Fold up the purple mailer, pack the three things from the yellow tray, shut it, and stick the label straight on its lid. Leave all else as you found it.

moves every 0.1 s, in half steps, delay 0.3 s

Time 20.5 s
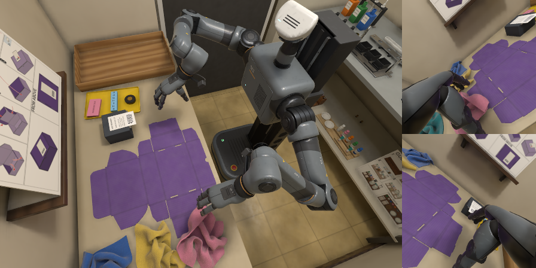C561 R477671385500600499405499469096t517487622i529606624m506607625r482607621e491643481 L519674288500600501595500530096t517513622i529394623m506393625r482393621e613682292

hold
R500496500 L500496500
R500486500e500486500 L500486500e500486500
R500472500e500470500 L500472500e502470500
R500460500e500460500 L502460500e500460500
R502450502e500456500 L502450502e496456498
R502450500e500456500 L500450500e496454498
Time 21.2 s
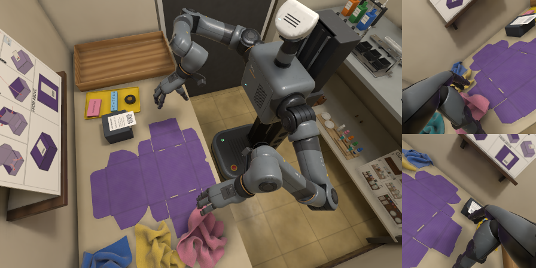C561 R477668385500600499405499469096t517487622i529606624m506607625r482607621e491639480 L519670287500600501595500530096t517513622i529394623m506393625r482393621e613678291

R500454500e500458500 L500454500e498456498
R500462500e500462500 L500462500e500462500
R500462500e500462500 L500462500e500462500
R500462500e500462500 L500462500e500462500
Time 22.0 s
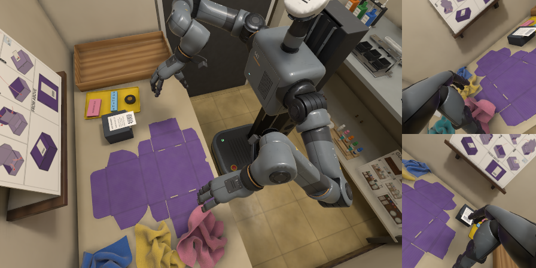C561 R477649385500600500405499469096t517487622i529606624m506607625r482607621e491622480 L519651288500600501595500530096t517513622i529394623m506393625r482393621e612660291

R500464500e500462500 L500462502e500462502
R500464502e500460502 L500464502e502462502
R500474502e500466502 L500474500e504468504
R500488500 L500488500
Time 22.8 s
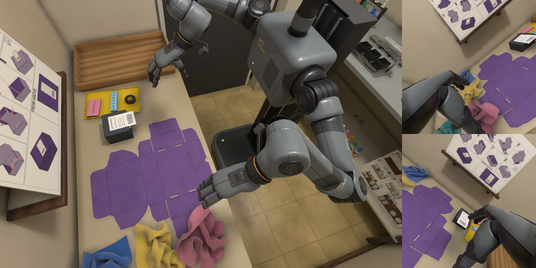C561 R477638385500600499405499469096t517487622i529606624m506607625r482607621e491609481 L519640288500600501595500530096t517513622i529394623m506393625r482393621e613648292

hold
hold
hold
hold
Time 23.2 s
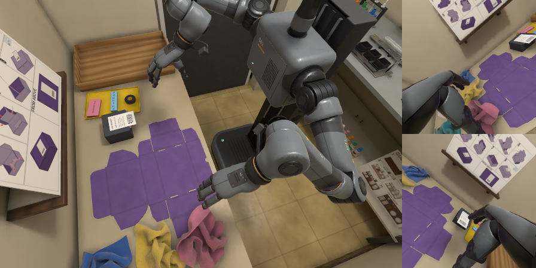C561 R477638385500600499405499469096t517487622i529606623m506607625r482607621e491609481 L519640288500600501595500530096t517513622i529394623m506393625r482393621e613648292

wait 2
R500500500
R502504496496500498500
R506508488492500496500
R507512480488502492500e500502500
R511516472482502491500e500504502
R515518466476502487500e500510504
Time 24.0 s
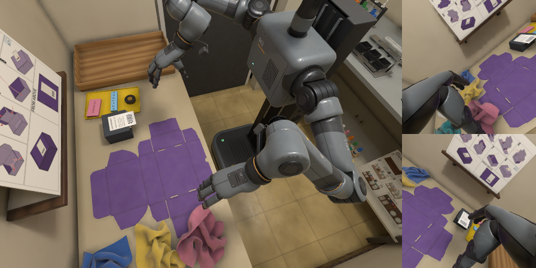C561 R477638384501600497405500469096t517487622i529606623m506607625r482607621e490610481 L519640288500600501595500530096t517513622i529394623m506393625r482393621e613648292

R519520459471502483500e498518504
R523522455467506479500e498520504
R531524451463506473500e498524506
R534520447459508467500e498526506
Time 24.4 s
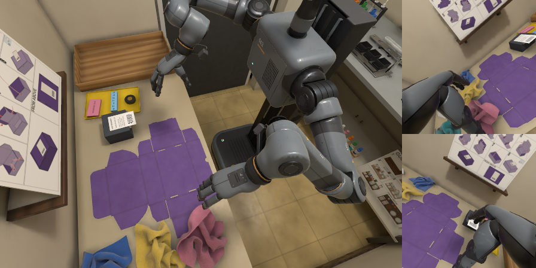C561 R480642377509598482405504470096t517487622i529606623m506607625r482607621e490611481 L519640288500600501595500530096t517513622i529394623m506393625r482393621e613648291

R538516445455510461500e500524508
R542512445453514455500e500530506
R544504447450516449500e502532510
R544496449448516444500e502530510
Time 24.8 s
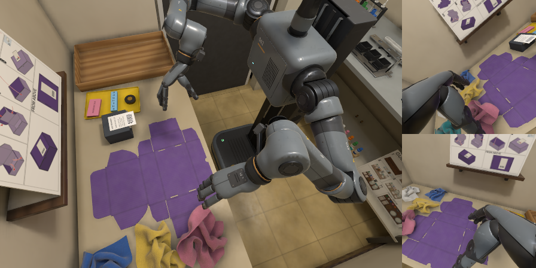C561 R488646365529585455405517472096t517487622i529606623m506607625r482607621e490616481 L519640288500600501595500530096t517513622i529394623m506393625r482393621e613648292

R541490455448518436500e502534512
R535480461448520430500e504538508
R527474469448522422500e506542508
R521466477445522416500e506536512
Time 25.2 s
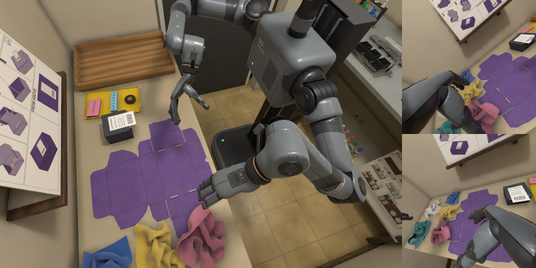C561 R499645352549546426415544471096t517487622i529606623m506607625r482607621e490622483 L519640288500600501595500530096t517513622i529394623m506393625r482393621e613648292

R512460488445520410500e506536514
R500450498445520404500e508542510
R486444508445518396500e512546508
R475438521441516390500e510542506
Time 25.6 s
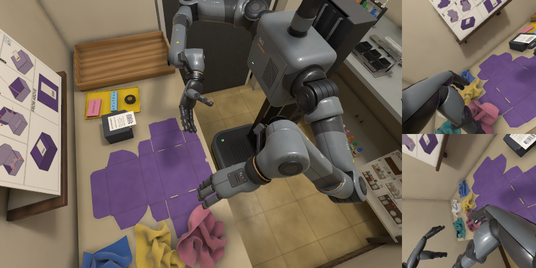C561 R505636345544482412448575458096t517487622i529606623m506607625r482607621e491630484 L519640288500600501595500530096t517513622i529394623m506393625r482393621e613648292

R459438531438514382500e512544502
R445446540436512378500e514552498
R431460548432512374500e514550494
R422480554432514372500e514548492
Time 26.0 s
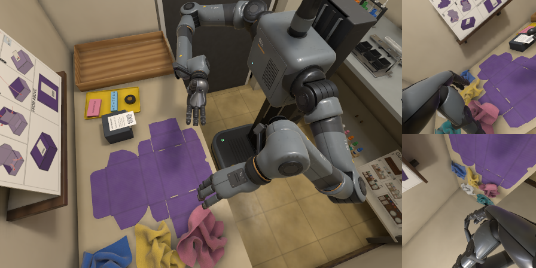C561 R498621348493430429505571429096t517487622i529606623m506607625r482607621e493639486 L519640288500600501595500530096t517513622i529394623m506393625r482393621e613648292

R420506558432514372500e516548490
R424534560432516372500e518550489
R436556558436520378500e520548487
R452576553441524386500e520544485
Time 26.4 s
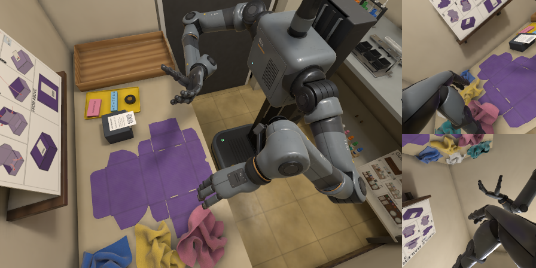C561 R480615360422447467537503407096t517487622i529606623m506607625r482607621e496649485 L519640288500600501595500530096t517513622i529394623m506393625r482393621e613648292

R471590549447528392500e520542485
R489598544455530399500e520540487
R507596542461532409500e520536487
R521590537470532419500e520532489
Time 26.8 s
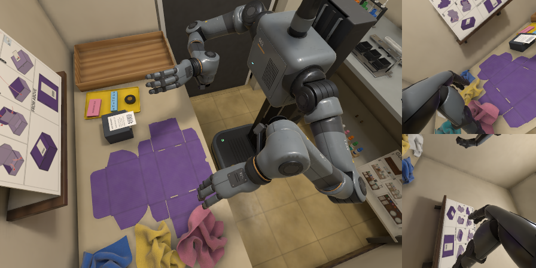C561 R466631373404524488495442419096t517487622i529606623m506607625r482607621e500659484 L519640288500600501595500530096t517513622i529394623m506393625r482393621e613648292

R531584535476532429500e518528489
R537574531482532437500e516524490
R539562529488528444500e516522490
R539550525493524452500e514518492
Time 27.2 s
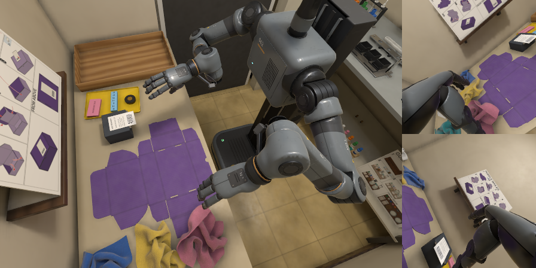C561 R469654382437578493439445443096t517487622i529606623m506607625r482607621e504667482 L519640288500600501595500530096t517513622i529394623m506393625r482393621e613648292

R537542521495520462500e512516494
R531532517499516470500e508512494
R524522515501514478500e506510494
R518514509500510484500e504506496
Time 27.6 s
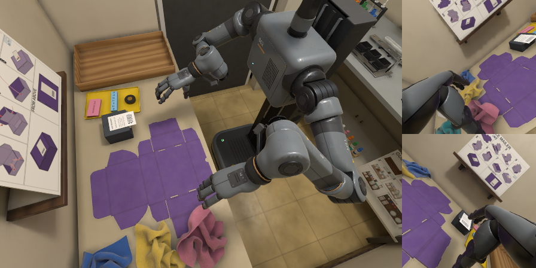C561 R478668388471596494412471462096t517487622i529606623m506607625r482607621e508672480 L519640288500600501595500530096t517513622i529394623m506393625r482393621e613648292

R510508506
hold
hold
hold
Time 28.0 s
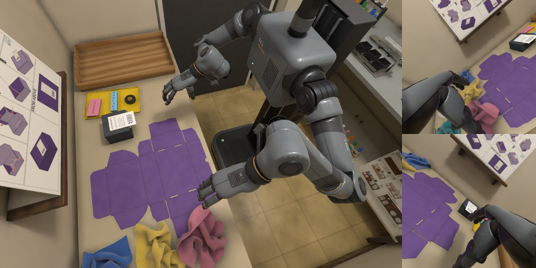C561 R484673391486599495406485470096t517487622i529606623m506607625r482607621e510674480 L519640288500600501595500530096t517513622i529394623m506393625r482393621e613648292

R500500500502500498500t500505501i499495501m500494500r501494500 L489514520500514500500
Rt500511502i499489501m500489500r501489500 L475526543500530500500
Rt500510501i499489501m500488500r501488500 L470530551500536500500
R498500500t500512500i499488500m500488500r501488500 L470530551500536500500
Rt500511500i499488500m500488500r501488500 L469528549500534500500
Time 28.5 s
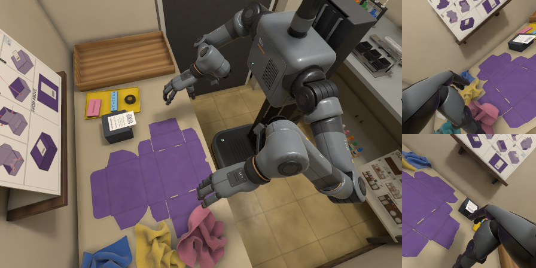C561 R484673392487599496406486470096t517489622i529604624m506606625r482605621e510674479 L518641289500600501596500526096t517513622i529394623m506393625r482393621e612649292

Rt500512500i499489500m500488500r501488500 L471528549500534500500
Rt500514500i499489500m500488500r501488500 L471530549502536500500
Rt500512500i499489500m500488500r501489500 L469530549502536502500
Rt500502500i500499500m500499500r500495500 L469528549500534502500
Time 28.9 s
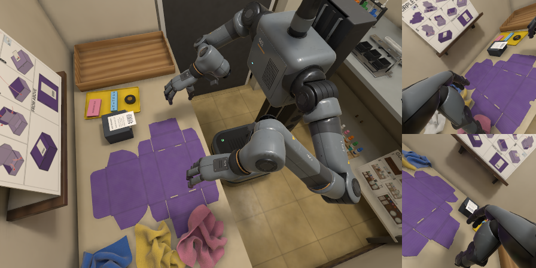C561 R484673392487599496406487470065t517505624i527586625m506587625r484587621e510674479 L511648302500600500600500496096t517513622i529394623m506393625r482393621e608650291

Rt500512498i499493499m500497499r500496500 L471528549500534500500
Rt500502500i500497500m500497500 L471530547500534500500
Rt500499500i500499500m500499500 L471530547502534502500
Rt501509499i500494499m500496500 L471528549502534500500
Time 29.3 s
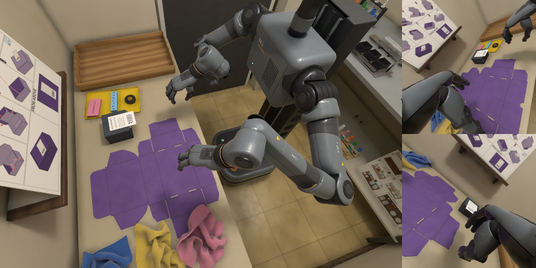C561 R484673392487599496406487470043t517517624i526576625m506576625r485575621e510674479 L505654312500600500596500472096t517513622i529394623m506393625r482393621e604651291

Rt500501500i500499500m500499500 L469528549500534500500
Rt500507499i500496499m500497499 L469528549500534502500
Rt499495500i500503500m500500501 L469528547502534502500
Rt499496501m500500501 L471528547502534500500
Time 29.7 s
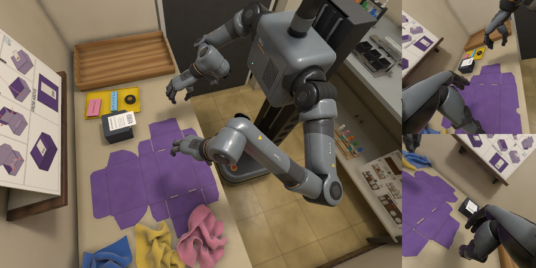C561 R484673391487599496406486470036t517521623i526572624m506575624r485574621e510674479 L498661323501600500585500448096t517513622i529394623m506393625r482393621e595652291

Ri500503501 L471530547500534500500
L469530549500534502500
L469528549500534502500
L471528549500534500500
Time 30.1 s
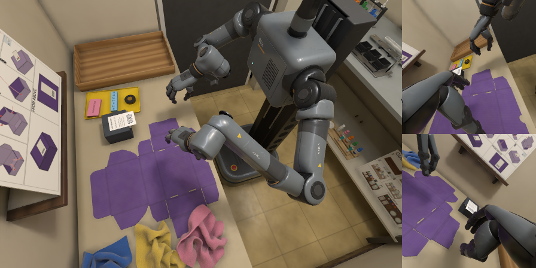C561 R484673392487599496406486470034t517522623i526572624m506573625r485573621e510674479 L491667333501600500568500427096t517513622i529394623m506393625r482393621e585654293

L473526545500532500500
L483516527500520500500
hold
hold
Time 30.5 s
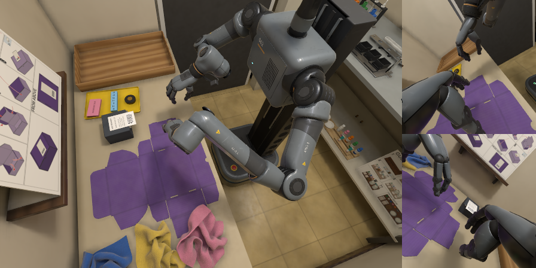C561 R484673392487599496406486470036t516520624i526573625m506573625r485573621e510674479 L484675346501600500543500410096t517513622i529394623m506393625r482393621e570657299

hold
hold
hold
B500500502
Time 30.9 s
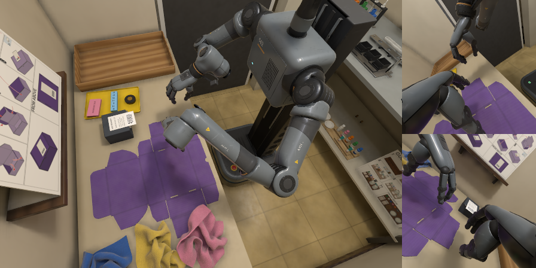C561 R484673392487599496406487470036t516520624i526573625m506573625r485573621e510674479 L483676348501600500538500407096t517513622i529394623m506393625r482393621e568657299

B500500506
B500500513
B500500521
B500500527
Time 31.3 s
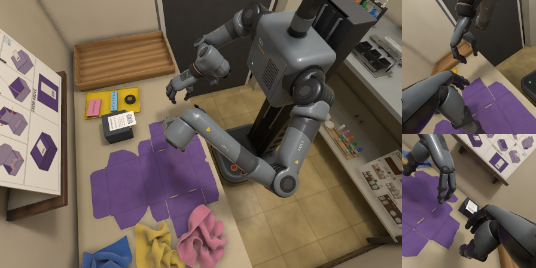C561 R484673391487599496406487470036t516520624i526573625m506573625r485573621e510674479 L482676348500600500538500408096t517513622i529394623m506393625r482393621e569657299

R502498498 B500500533
B500500539
L502500500 B500500546
R500500498 B500500551
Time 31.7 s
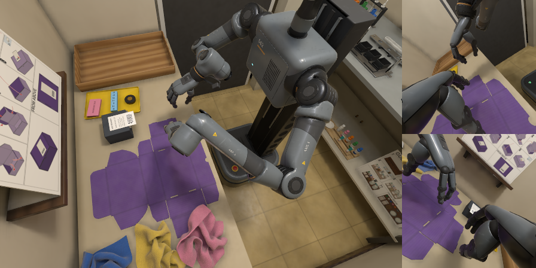C561 R486673384487599495408487464036t516520624i526573625m506573625r485573621e505674472 L488676340501600500544499410096t517513622i529394623m506393625r482393621e578657297

L502500498 B500500555
B500500560
R502500500 B500500564
B500500569
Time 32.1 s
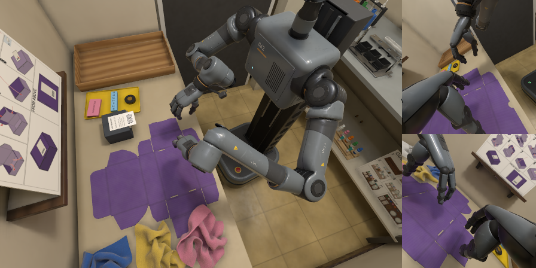C561 R492673367488599494414487451036t516520624i526573625m506573625r485573621e498674456 L500676325501600500557500418096t517513622i529394623m506393625r482393621e598657295

B500500573
L502498500 B500500576
B500500578
B500500581
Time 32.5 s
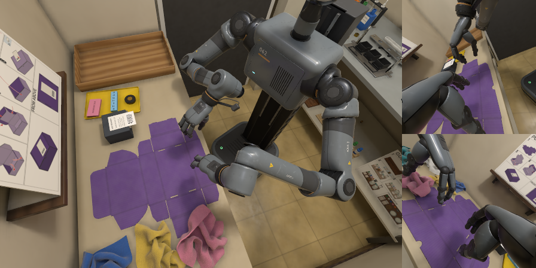C561 R502673350490599492424487436036t516520624i526573625m506573625r485573621e493674441 L518676309501600500570500429096t517513622i529394623m506393625r482393621e616657297

B500500583
B500500583
B500500584
B500500584
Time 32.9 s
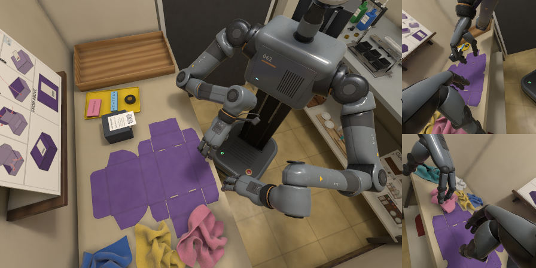C561 R521673329492599489441487420036t516520624i526573625m506573625r485573621e491674415 L546676293501600500585500448096t517513622i529394623m506393625r482393621e644657305

B500500583
B500500582
B500500580
B500500578
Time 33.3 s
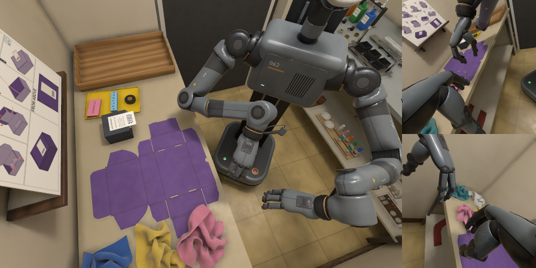C561 R546673312495599488464487408036t516520624i526573625m506573625r485573621e495674388 L579676284500600500596500471096t517513622i529394623m506393625r482393621e672657320

B500500575
B500500571
B500500567
B500500563
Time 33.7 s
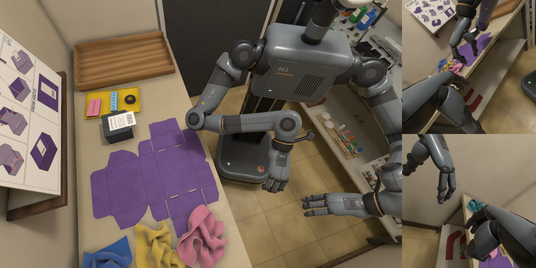C561 R577673302498599487490487401036t516520624i526573625m506573625r485573621e509674359 L617676284500600500600500498096t517513622i529394623m506393625r482393621e697657347

B500500558
L498500500 B500500553
B500500547
B500500542
